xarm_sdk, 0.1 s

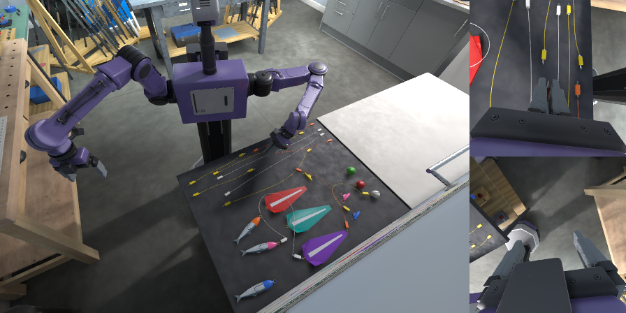R 488 -468 274, 0 0 -100, 0 -100 0, 94. L 342 237 83, 16 -56 -81, -97 -26 -1, 11. Base. Camera 957 -20 934, -58 9 -81, 14 99 1
right.set_servo_cartesian([487.8, -468.1, 273.9, 180.0, 0.0, 0.0])
right.set_gripper_position(850)
left.set_servo_cartesian([341.9, 236.9, 82.5, -179.5, -35.8, -75.5])
left.set_gripper_position(97)
base.move(0.0, 0.0, 0.0)

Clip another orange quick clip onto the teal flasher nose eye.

right.set_servo_cartesian([487.8, -467.6, 273.5, 180.0, 0.0, 0.0])
left.set_servo_cartesian([387.8, 283.9, 133.4, -179.5, -35.8, -70.5])
left.set_gripper_position(0)
